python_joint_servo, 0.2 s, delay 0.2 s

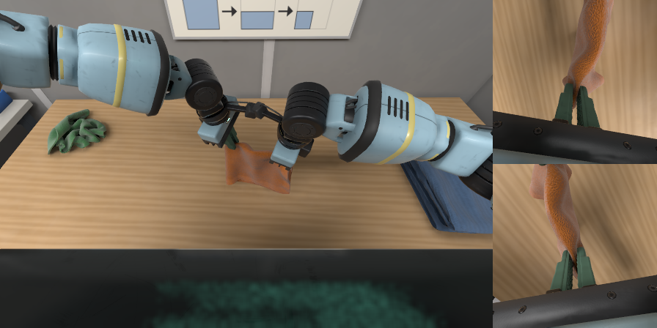R joints 79 30 -80 109 57 -88 9, 458 -85 990, 32 6 -95, 88 -39 27, 9. L joints 112 17 -123 89 100 -45 -47, 510 36 987, 19 -24 -95, -88 39 -28, 8. Torso joints 515. Base. Head 0 52. Camera 89 0 1433, 62 0 -79, 0 -100 0
right.servo_j([1.383, 0.515, -1.399, 1.902, 1.002, -1.537, 0.157])
right.gripper.move(0.009)
left.servo_j([1.957, 0.289, -2.149, 1.558, 1.746, -0.782, -0.816])
left.gripper.move(0.008)
torso.move(0.515)
base.move(0.000, 0.000, 0.000)
head.move(0.000, 0.908)

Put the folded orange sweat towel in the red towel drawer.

right.servo_j([1.400, 0.651, -1.421, 1.920, 0.977, -1.384, -0.171])
right.gripper.move(0.004)
left.servo_j([1.992, 0.218, -2.179, 1.649, 1.461, -0.747, -0.248])
left.gripper.move(0.005)
